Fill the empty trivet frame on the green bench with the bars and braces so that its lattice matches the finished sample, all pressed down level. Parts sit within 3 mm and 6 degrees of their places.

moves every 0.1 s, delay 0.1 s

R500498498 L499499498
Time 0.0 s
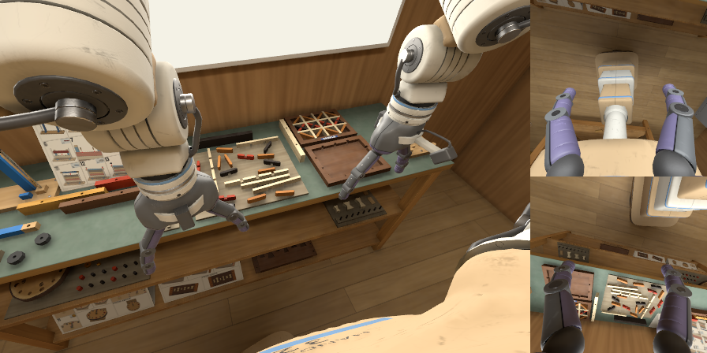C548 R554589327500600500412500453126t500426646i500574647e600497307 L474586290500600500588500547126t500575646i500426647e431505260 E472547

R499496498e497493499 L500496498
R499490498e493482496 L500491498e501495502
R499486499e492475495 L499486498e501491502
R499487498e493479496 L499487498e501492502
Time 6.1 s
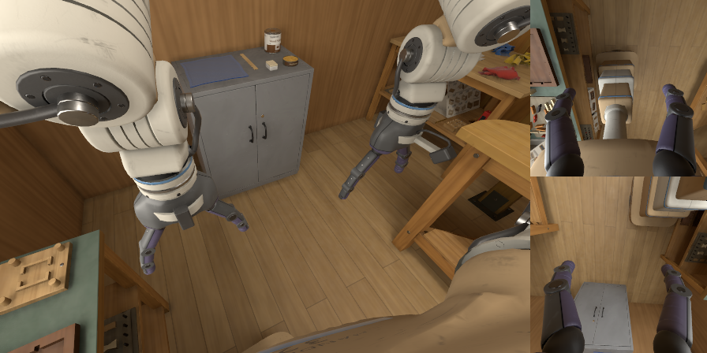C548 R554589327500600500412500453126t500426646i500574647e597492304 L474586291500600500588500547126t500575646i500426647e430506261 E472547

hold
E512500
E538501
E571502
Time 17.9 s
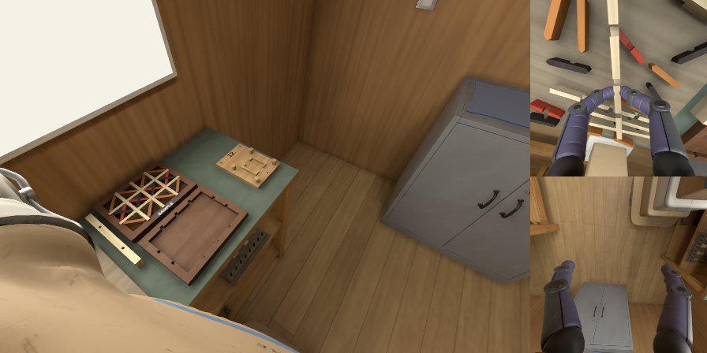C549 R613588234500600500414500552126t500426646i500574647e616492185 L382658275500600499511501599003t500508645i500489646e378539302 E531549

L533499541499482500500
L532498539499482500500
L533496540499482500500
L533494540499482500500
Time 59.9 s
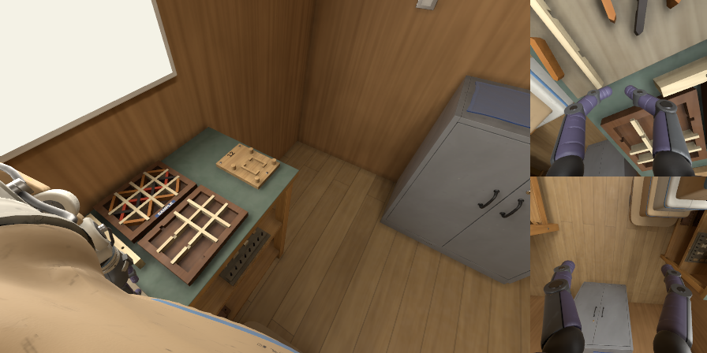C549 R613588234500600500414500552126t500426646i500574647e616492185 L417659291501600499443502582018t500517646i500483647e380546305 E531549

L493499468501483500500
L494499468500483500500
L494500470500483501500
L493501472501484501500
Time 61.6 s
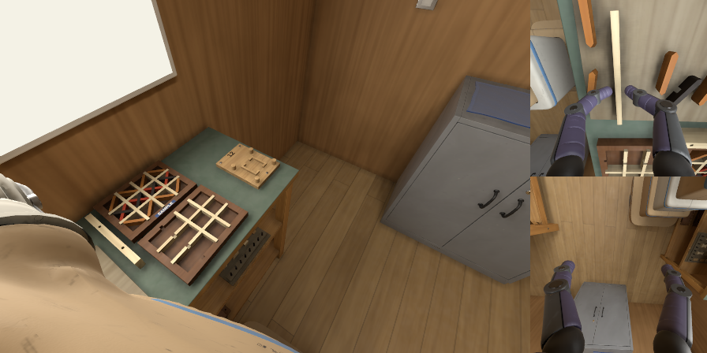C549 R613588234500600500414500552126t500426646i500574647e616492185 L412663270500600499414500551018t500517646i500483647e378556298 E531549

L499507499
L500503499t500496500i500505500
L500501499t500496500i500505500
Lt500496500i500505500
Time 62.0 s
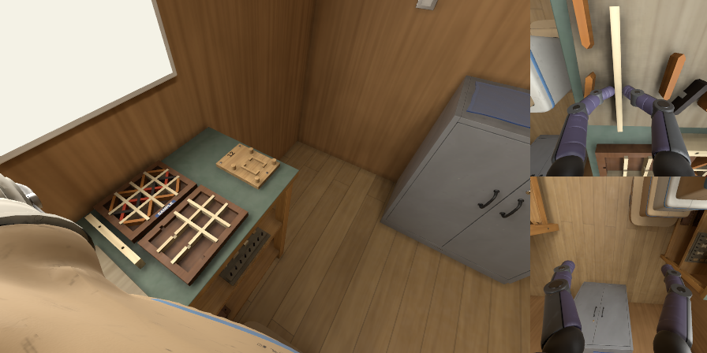C549 R613588234500600500414500552126t500426646i500574647e616492185 L412666270500600499414500551009t500513646i500487647e378557298 E531549

Lt500499500i500502499
Lt500489495i500518491
L500496499t500478487i500534479
L500492499t500471481i500542469
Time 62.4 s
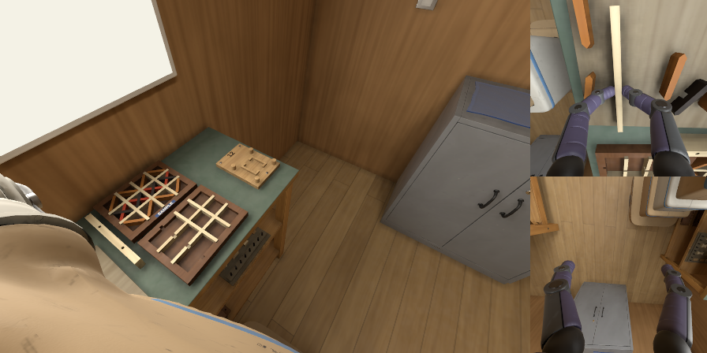C549 R613588234500600500414500552126t500426646i500574647e616492185 L412666270500600500414500551005t500511646i500490646e378557298 E531549

L500487499500499500500t500472482i500541470
L500484501501498500500
L502485504501496500500
L504488508500493500500
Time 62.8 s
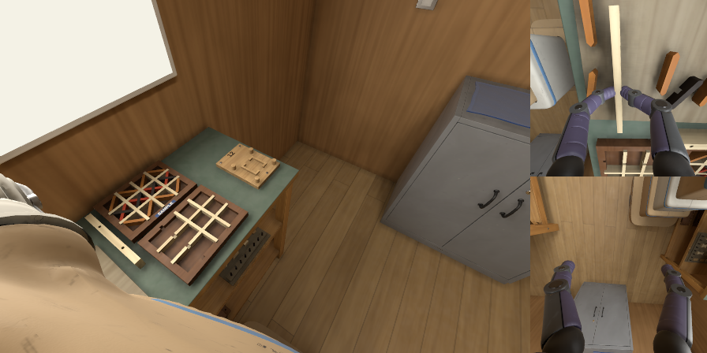C549 R613588234500600500414500552126t500426646i500574647e616492185 L412661270500600500413500549003t500509644i500490646e378553299 E531549

L506492514500489499500
L508496519500486499500
L509498522499483500500
L509498524499482500500
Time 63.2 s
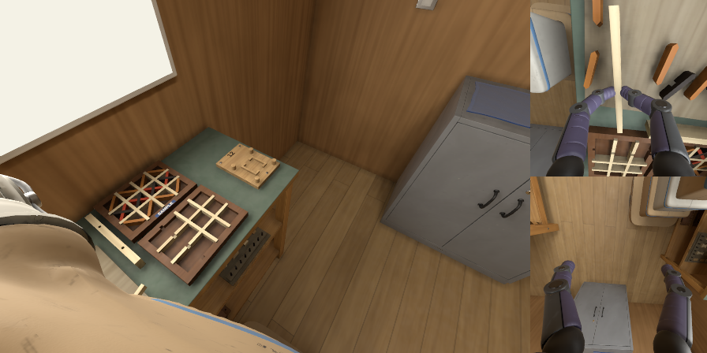C549 R613588234500600500414500552126t500426646i500574647e616492185 L416658277501600500406501533003t500509644i500490646e379548303 E531549

L509498524500482499500
L508498524500481500500
L509499525499481500500
L509499525500481500500
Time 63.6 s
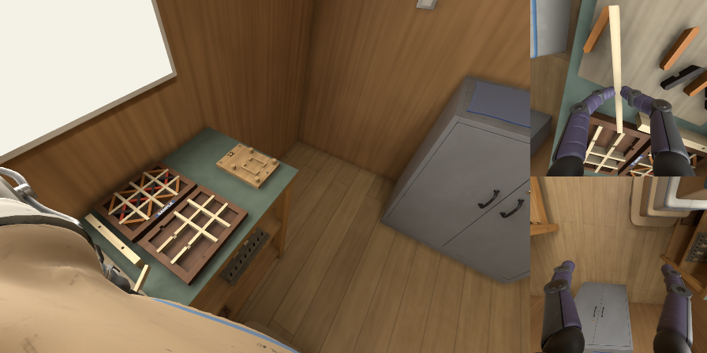C549 R613588234500600500414500552126t500426646i500574647e616492185 L419658288501600500400501506003t500509644i500490646e380547305 E531549

L509499524500481500500
L509499523500481499500
L510499524500481499500
L510499524500481500500
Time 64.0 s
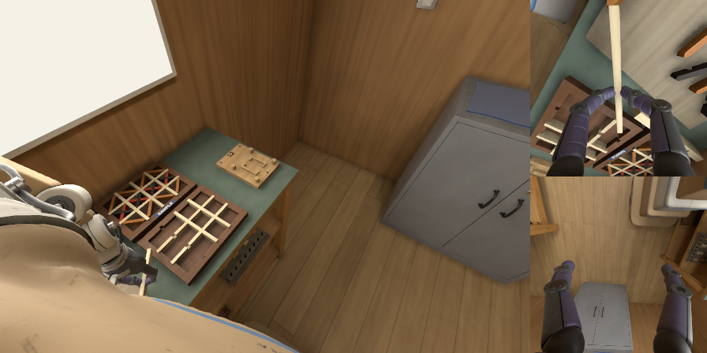C549 R613588234500600500414500552126t500426646i500574647e616492185 L424658299502600500403502478003t500509644i500490646e381549307 E531549

L509499524500482500500
L510499525500481500500
L510499524500481500500
L510499525501481500500
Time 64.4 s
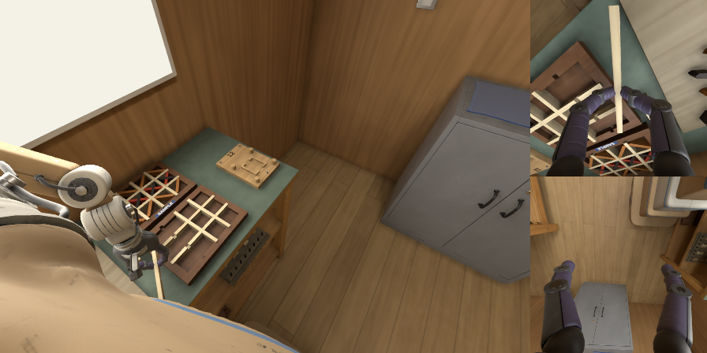C549 R613588234500600500414500552126t500426646i500574647e616492185 L428658311502600501413503452003t500509644i500490646e383553308 E531549

L510498525501481500500
L510499524501482500500
L509500522501483500500
L508501520501484499500
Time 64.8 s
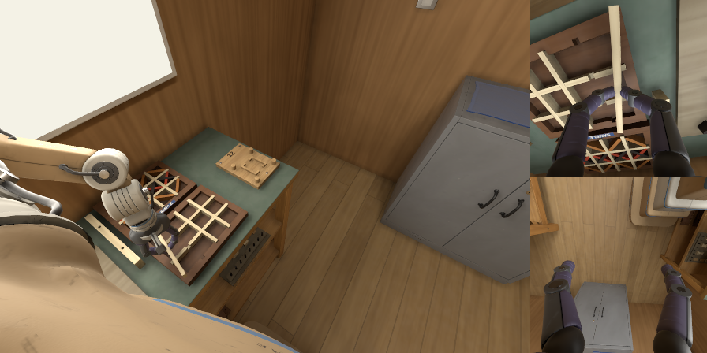C549 R613588234500600500414500552126t500426646i500574647e616492184 L432658322502600502429503429003t500509644i500490646e386558311 E531549

L507502516501487500500
L505502512500491500500
L503502508500494500500
L502502504501496500500
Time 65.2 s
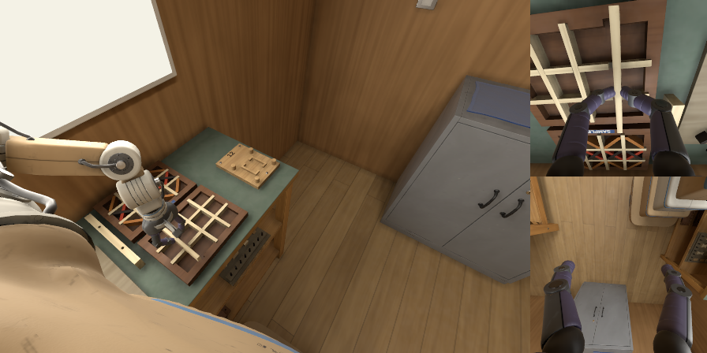C549 R613588234500600500414500552126t500426646i500574647e616492184 L435659329502600503443504418003t500509644i500490646e389562312 E531549

hold
hold
hold
hold
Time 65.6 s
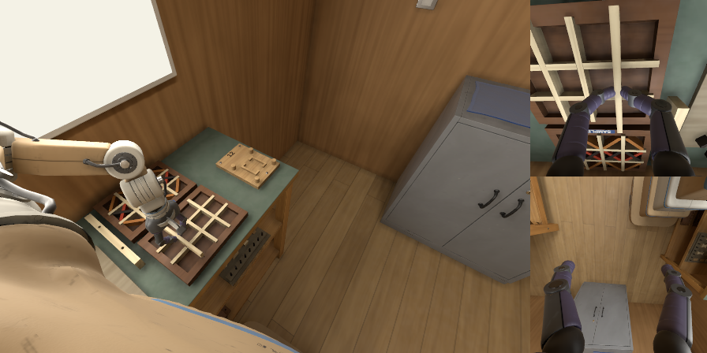C549 R613588234500600500414500552126t500426646i500574647e616492184 L435660329502600503445504417003t500509644i500490646e389563312 E531549

hold
hold
Lt500474484i500542469
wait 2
L500500500500500499500
L500502500500500498500
L499502499
L499501499
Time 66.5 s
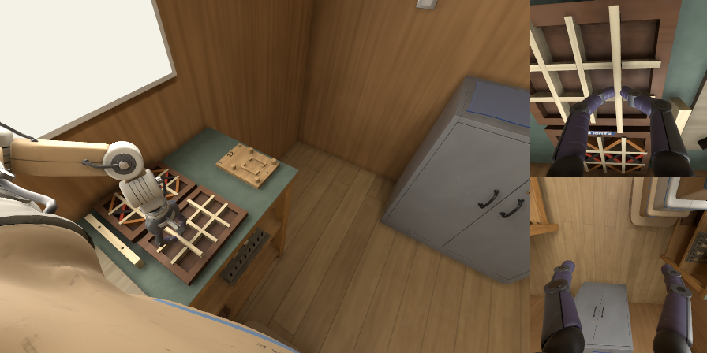C549 R613588234500600500414500552126t500426646i500574647e616492184 L435661329504600503445505417003t500509644i500490646e389562311 E531549

L500501499
L500502498
L500503499
L500504499
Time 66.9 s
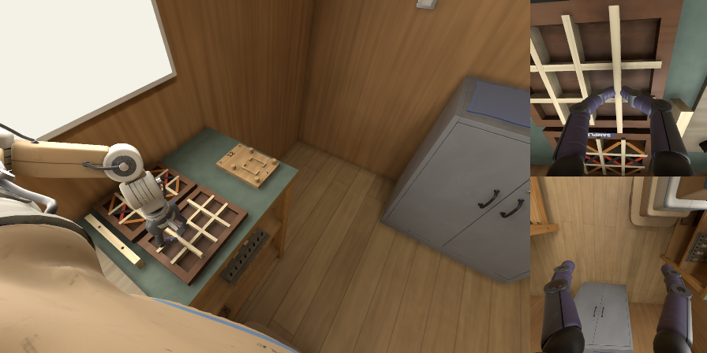C549 R613588234500600500414500552126t500426646i500574647e616492184 L435663329504600503445505417003t500509644i500490646e389563311 E531549

L500504499
L500503499
L500503499
L500503499
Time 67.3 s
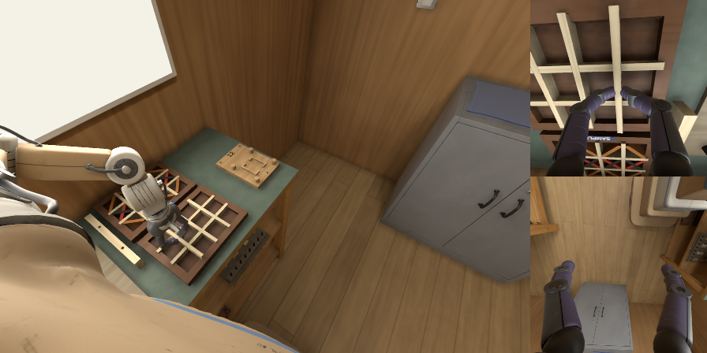C549 R613588234500600500414500552126t500426646i500574647e616492184 L435665329504600503445505417003t500509644i500490646e390565311 E531549

L500502499
hold
hold
hold
L500500499
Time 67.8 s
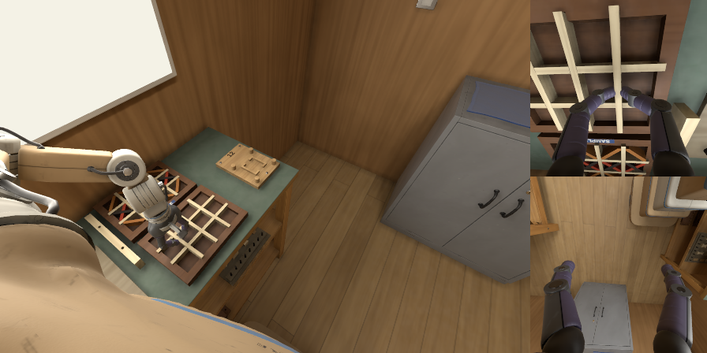C549 R613588234500600500414500552126t500426646i500574647e616492184 L435666329504600503445505417003t500509644i500490646e390565311 E531549

L500503499t500480489i500534479
L500503499t500493497i500513495e503501503
L500502500t500501500i500499500
Lt500503500i500497500
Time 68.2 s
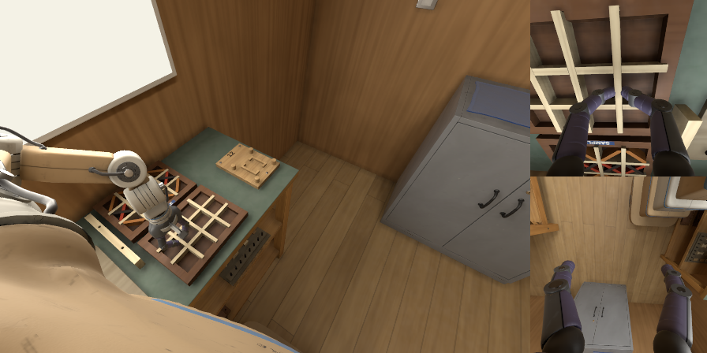C549 R613588234500600500414500552126t500426646i500574647e616491184 L435667330504600503445505417005t500511645i500489646e390565312 E531549

Li500497500
L500500499t500501500
Lt500502500i500498500
L500496499
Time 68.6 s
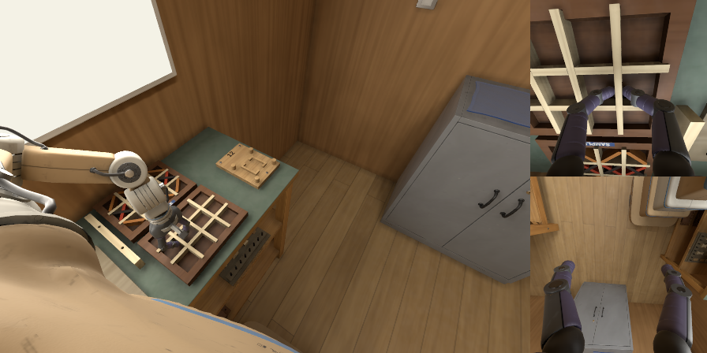C549 R613588234500600500414500552126t500426646i500574647e616491184 L435667330504600503445505417011t500514645i500486646e390566312 E531549

L500492499i500498500
L499486499t500501500i500498500
L498482498500501500500t500502501i500498500
L495485495500504500500
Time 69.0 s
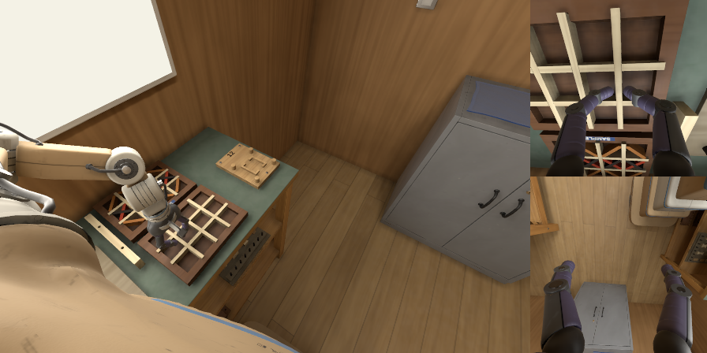C549 R613588234500600500414500552126t500426646i500574647e616491184 L435662329504600504444505417015t500516645i500484646e389562312 E531549

L491490492500507500500
L485494489500511500500
L480495486499515500500t500501500
L478494484499518500500
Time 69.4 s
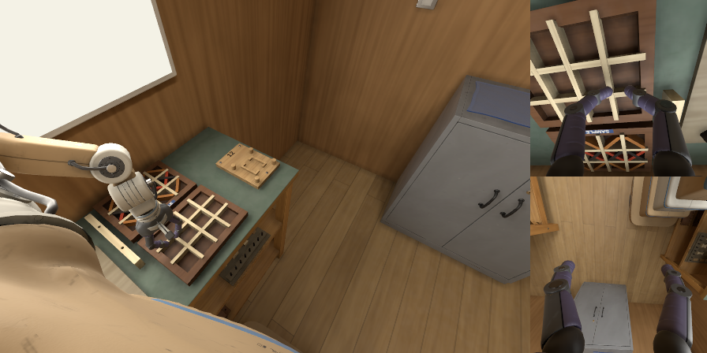C549 R613588234500600500414500552126t500426646i500574647e616491184 L429659325504600502432505427017t500517646i500483646e385555310 E531549

L477494483500518500500
L475495482500519501500
L475497482500519500500
L475498482500519500500
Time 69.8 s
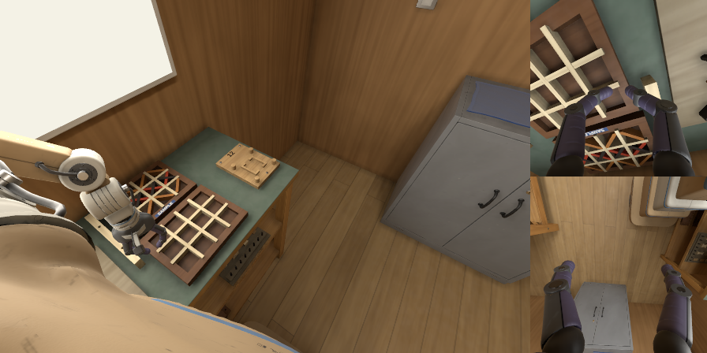C549 R613588234500600500414500552126t500426646i500574647e616491184 L419658318504600501414504449018t500518646i500483646e381545308 E531549

L475499482500519500500
L476499482500519500500
L476499482500519501500
L475499482500520501500
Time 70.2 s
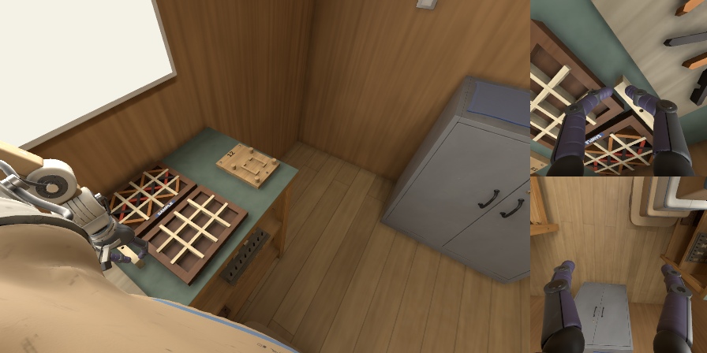C549 R613588234500600500414500552126t500426646i500574647e616491184 L408658310503600500403503475018t500518646i500483646e380538306 E531549

L475500482500520500500
L475501482500519500500
L476502481501519500500
L475502482501520500500
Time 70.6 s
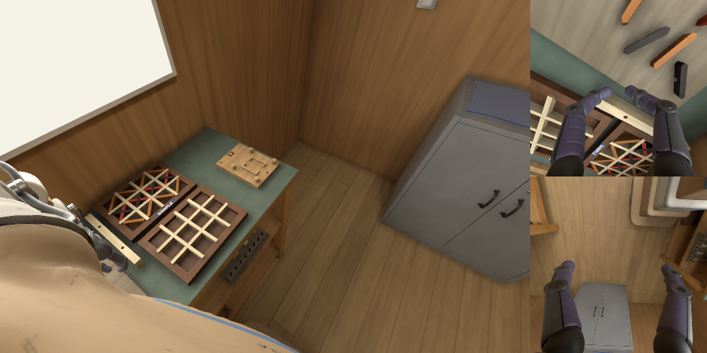C549 R613588234500600500414500552126t500426646i500574647e616491185 L397659303503600499400503504018t500518646i500483646e380534306 E531549

L475500482500520501500
L476499482500519501500
L476498481501519500500
L475498481501519500500
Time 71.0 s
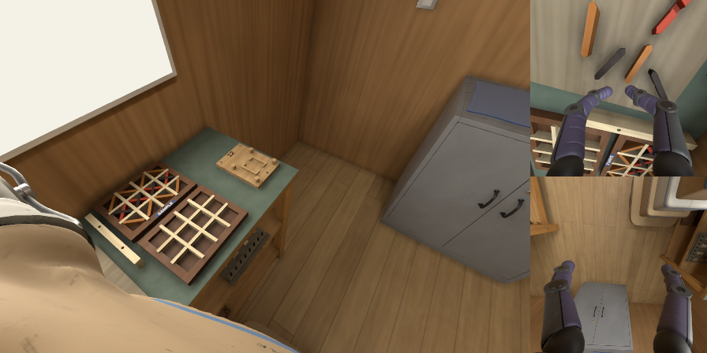C549 R613588234500600500414500552126t500426646i500574647e616491185 L387659295502600499406502533018t500518646i500483646e380534305 E531549

L475498481501519501500
L476499482501519501500
L476499482500519500500
L476499481500520500500
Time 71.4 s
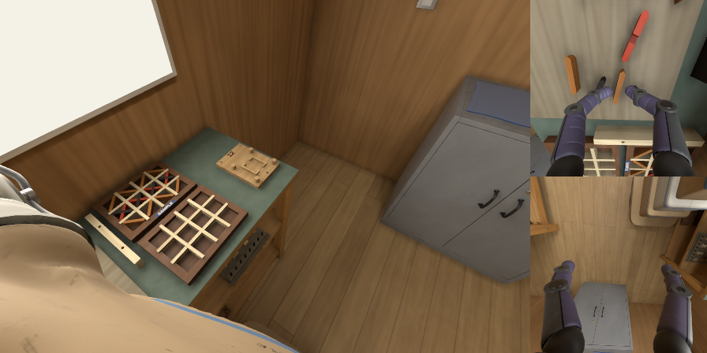C549 R613588234500600500414500552126t500426646i500574647e616491185 L376659288501600499419502558018t500518646i500483646e379536305 E531549

L476499482501520500500
L477500483501518500500
L479501484501516501500
L483501486501513501500
